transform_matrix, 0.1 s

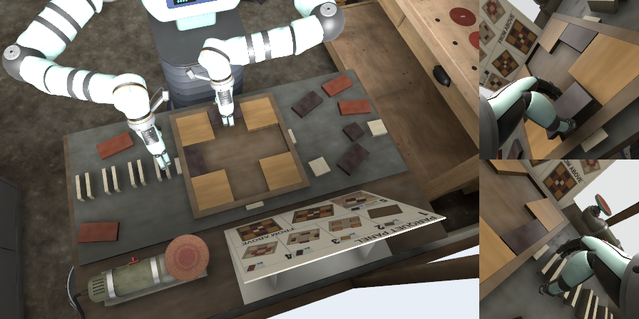R 500 -216 78, -15 -1 -99, 98 10 -15, 65, tips 13 1 105, 20 78 105, 6 78 105. L 415 -7 58, -25 10 -96, -97 -3 25, 45, tips 13 -9 105, 20 -66 105, 6 -66 105. Base. Camera 913 -139 861, -39 15 -91, 29 96 3
right matrix: -0.098 0.984 -0.149 0.500 0.995 0.098 -0.005 -0.216 0.009 -0.149 -0.989 0.078; gripper: 0.065; thumb: 0.013 0.001 0.105; index: 0.020 0.078 0.105; middle: 0.006 0.078 0.105
left matrix: 0.002 -0.968 -0.249 0.415 -0.994 -0.029 0.103 -0.007 -0.107 0.248 -0.963 0.058; gripper: 0.045; thumb: 0.013 -0.009 0.105; index: 0.020 -0.066 0.105; middle: 0.006 -0.066 0.105
base: 0.000 0.000 0.000

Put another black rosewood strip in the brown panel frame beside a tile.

right matrix: -0.159 0.983 -0.091 0.466 0.987 0.159 -0.007 -0.269 0.008 -0.091 -0.996 0.077; gripper: 0.064; thumb: 0.013 0.000 0.105; index: 0.020 0.077 0.105
left matrix: 0.003 -0.968 -0.249 0.416 -0.994 -0.029 0.103 -0.009 -0.107 0.247 -0.963 0.051; gripper: 0.030; thumb: 0.013 -0.021 0.104; index: 0.020 -0.060 0.105; middle: 0.005 -0.060 0.104
